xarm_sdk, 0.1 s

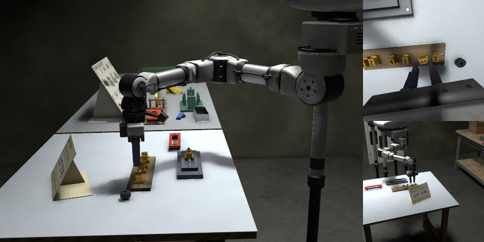R 741 -184 72, 1 0 -100, 19 98 0, 26. Base. Camera 1022 1054 506, -32 -92 -24, -94 33 -3
arm.set_servo_cartesian([740.6, -184.5, 71.9, -179.9, 0.6, 169.1])
arm.set_gripper_position(201)
base.move(0.0, 0.0, 0.0)

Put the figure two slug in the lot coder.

arm.set_servo_cartesian([740.5, -184.5, 68.4, -179.9, 0.7, 168.9])
base.move(-0.2, -0.1, 0.0)
